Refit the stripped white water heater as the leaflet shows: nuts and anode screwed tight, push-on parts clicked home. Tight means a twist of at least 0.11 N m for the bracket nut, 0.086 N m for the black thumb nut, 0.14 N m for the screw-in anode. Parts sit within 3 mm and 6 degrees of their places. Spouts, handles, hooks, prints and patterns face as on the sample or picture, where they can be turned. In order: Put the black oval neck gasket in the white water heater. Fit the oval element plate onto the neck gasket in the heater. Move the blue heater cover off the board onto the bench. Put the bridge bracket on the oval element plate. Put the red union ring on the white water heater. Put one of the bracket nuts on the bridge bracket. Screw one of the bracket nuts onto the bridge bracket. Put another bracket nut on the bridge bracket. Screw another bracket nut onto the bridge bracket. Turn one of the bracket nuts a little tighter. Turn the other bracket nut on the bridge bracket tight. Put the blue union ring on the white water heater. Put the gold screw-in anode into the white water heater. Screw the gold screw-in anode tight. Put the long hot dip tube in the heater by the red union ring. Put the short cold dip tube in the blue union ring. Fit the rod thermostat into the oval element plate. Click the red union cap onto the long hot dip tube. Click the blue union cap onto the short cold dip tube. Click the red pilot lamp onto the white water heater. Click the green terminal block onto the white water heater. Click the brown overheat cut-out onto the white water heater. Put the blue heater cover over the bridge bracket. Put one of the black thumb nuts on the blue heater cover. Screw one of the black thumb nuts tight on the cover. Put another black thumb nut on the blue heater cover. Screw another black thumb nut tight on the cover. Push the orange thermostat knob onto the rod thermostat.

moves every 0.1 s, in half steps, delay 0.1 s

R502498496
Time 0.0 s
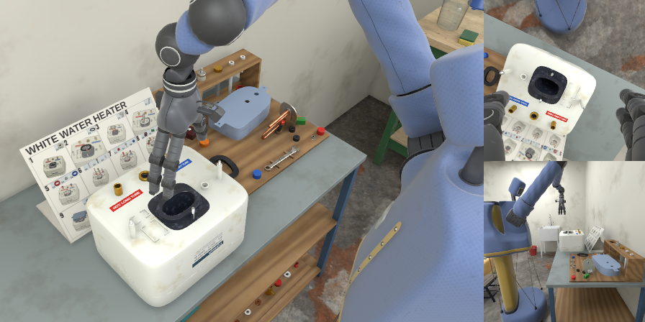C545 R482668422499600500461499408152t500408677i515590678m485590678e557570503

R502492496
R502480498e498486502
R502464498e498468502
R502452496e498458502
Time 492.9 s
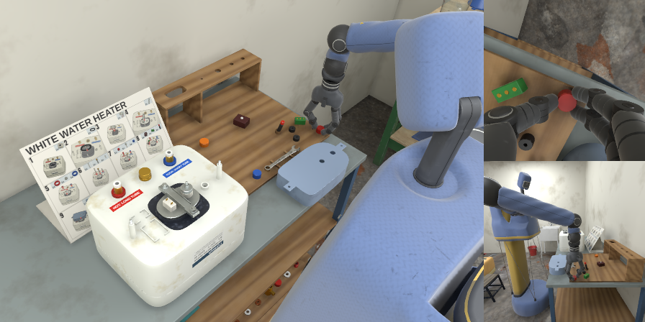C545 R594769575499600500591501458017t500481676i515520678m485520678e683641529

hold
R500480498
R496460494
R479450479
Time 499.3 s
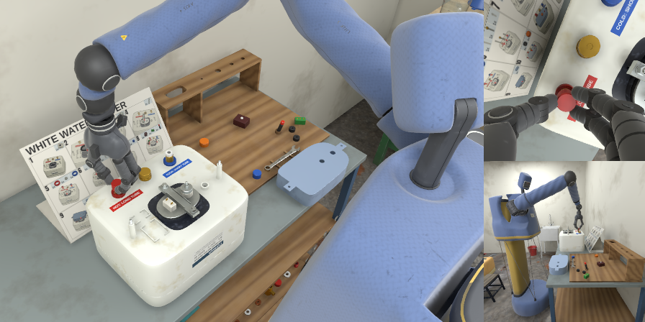C545 R436717450503600500591498459016t500480676i515519678m485519678e526596497

hold
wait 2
R500502498t500524489i500478490m500481492
R500506498t500526488i500477490m500480492
R500510496m500479492
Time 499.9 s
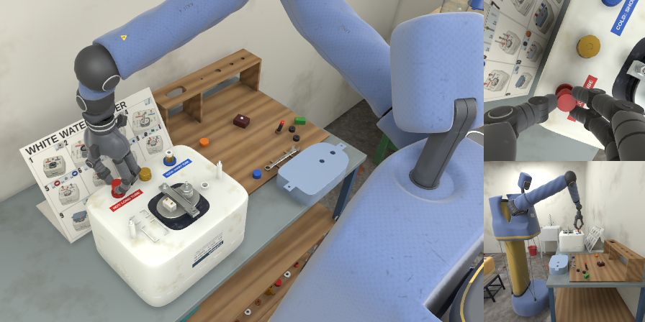C545 R436717450503600500591498460016t500480676i515519677m485519677e526597497

R500512496i500477490
R500514496
hold
R500514498t500527487i500478492
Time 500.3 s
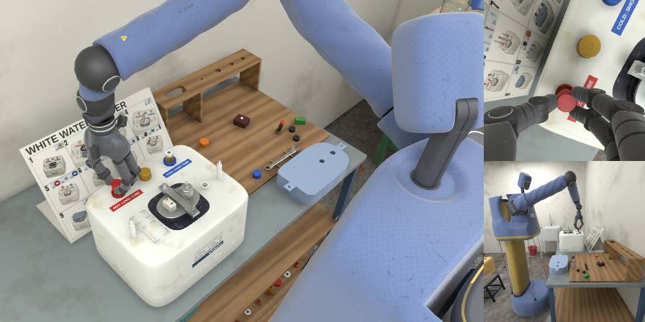C545 R436718450502600500591498459016t500480676i515519677m485518677e525597497

hold
hold
hold
R500504496
R500498496t500520491i500483494m500484494
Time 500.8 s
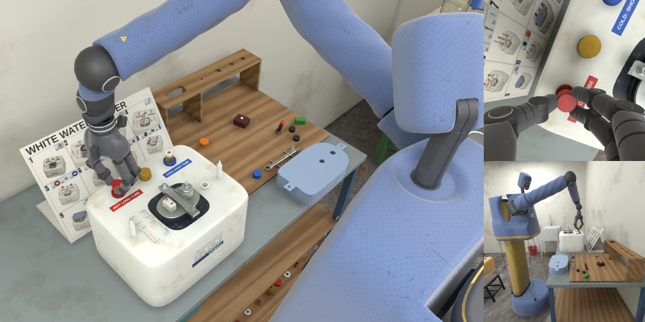C545 R436718450503600500591498459016t500481676i515519677m485518677e525597497

R500498496t500507497i500494498m500494498
Rt500499500i500501500m500501500
Rt500498500i500502500m500502500
Rt500498500i500503500m500503500
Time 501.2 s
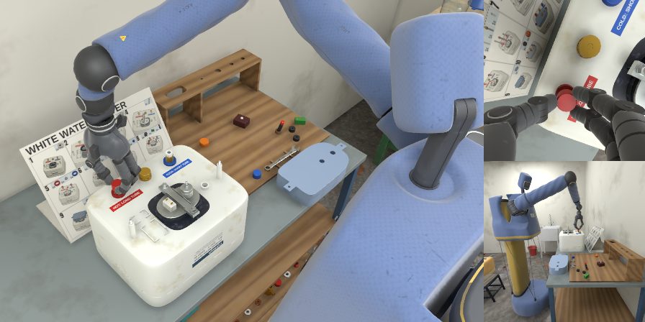C545 R436718450503600500591497460018t500479676i515520678m485520678e525597497

Rt500497500i500503500m500503500
Rt500492500i500507500m500507500
Rt500493500
Ri500504500
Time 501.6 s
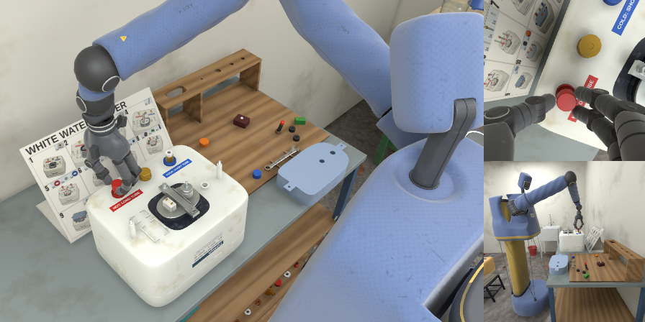C545 R436718449503600500591498460027t500475676i515525678m485524678e525597497

hold
R502494498
R502480498
R506464502
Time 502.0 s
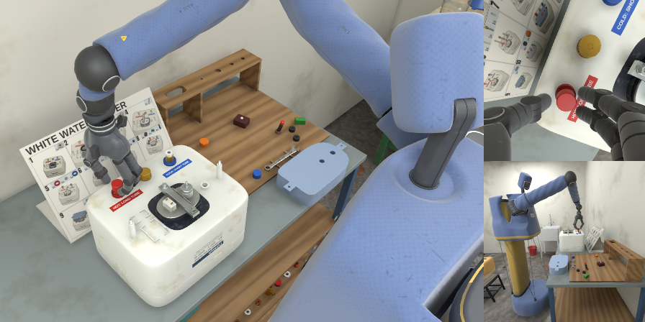C545 R436717450503600500591498460036t500470676i515529678m485528678e526597497

R529462516500506500500
R554468535500510500500
R575476549500514500500e573466541
R586480557500516500500e584450535
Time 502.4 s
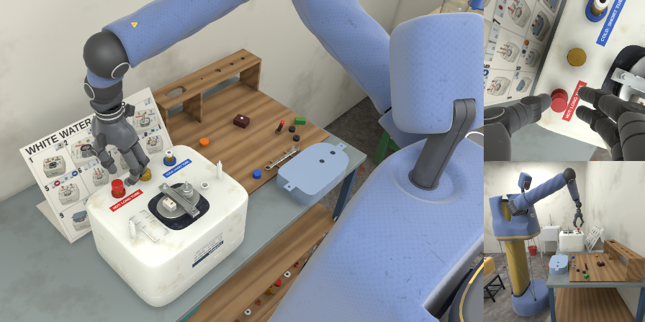C545 R444710455502600500589498455036t500470676i515529678m485528678e538590504

R590482558500516500500e591466542
R588484558500516500500e591488550
R588486558500516500500
R588488558500516498500
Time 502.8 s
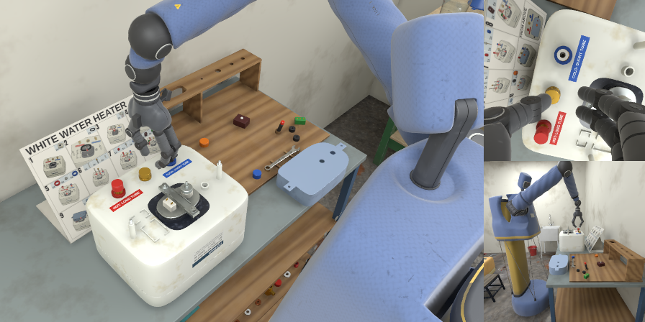C545 R464707468501600500583499444036t500470676i515529678m485528678e559585514

R590490558500514498500
R588494556502514500500e595502540
R588502556502516500500e595504536
R588510556500516498500e592514534
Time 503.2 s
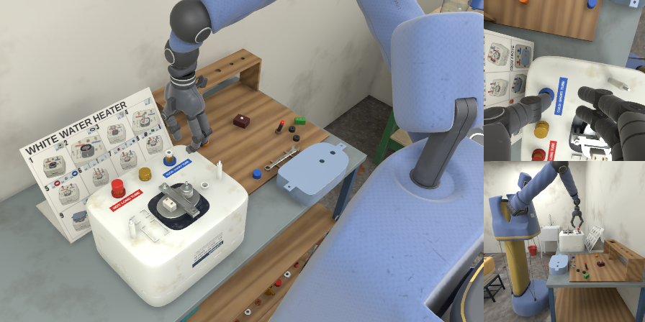C545 R481705480500600500577500436036t500470676i515529678m485528678e575585522

R584526555500514498500e587528537
R580542553502514498500e579538537
R573556549502516500500e570544534
R569564544500518500500e568550532
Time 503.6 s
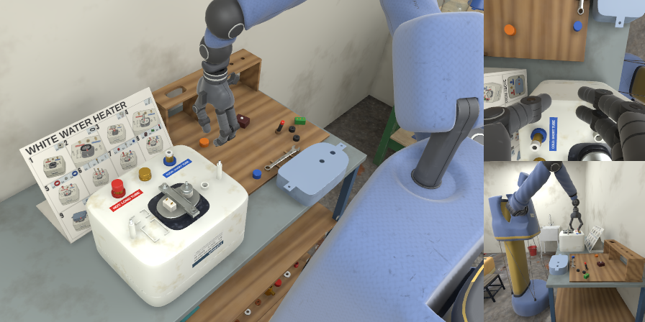C545 R499711493500600500569500428036t500470676i515529678m485528678e594590529

R565570540500520500500e562554530
R563576538502518500500e558572534
R558578536502516500500e556578532
R556580536500516500500e556570526
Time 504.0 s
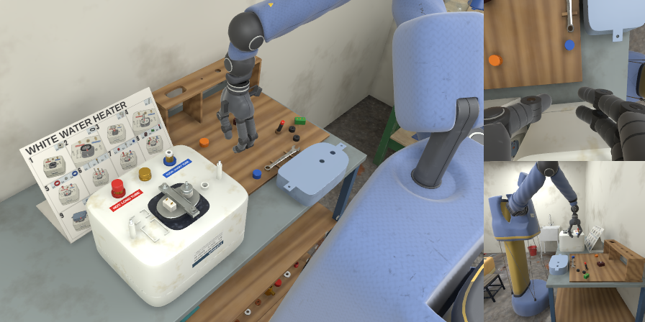C545 R514727503500600500559500419036t500470676i515529678m485528678e608602536

R556582536502516500500e553562521
R556580534502516502500e551560515
R552574531502514502500
R546568529500512500500
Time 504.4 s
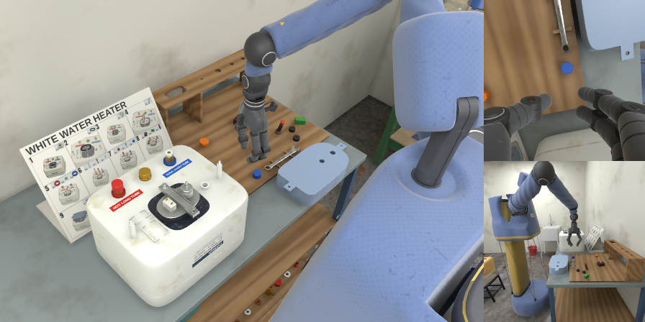C545 R526745511500600500549500413036t500470676i515529678m485528678e619615541

R529554518500508500500
R514540507502504500500
R504520500502502500500
hold
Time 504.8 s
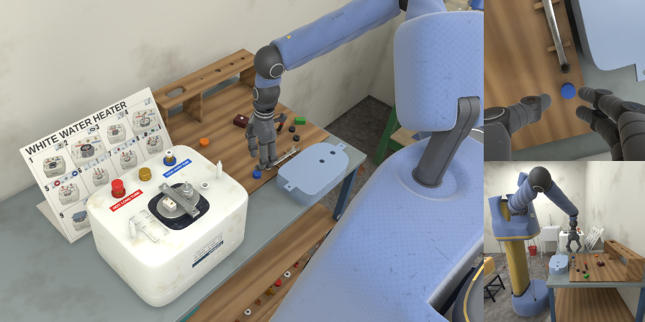C545 R533758516500600500543500410036t500470676i515529678m485528678e625624543

hold
hold
R502512494
R501528490e500534506
